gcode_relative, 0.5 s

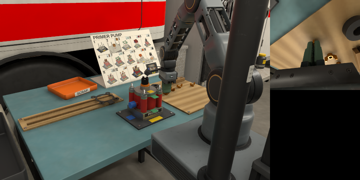R 502 -111 27, 0 0 -100, 97 -26 0, 4. Base. Camera -316 539 466, 80 -46 -39, -49 -87 1

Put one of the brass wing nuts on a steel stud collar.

G91 G1 X-1.3 Y3.4 Z10.6 A0.0 B0.0 C1.5 S0.0
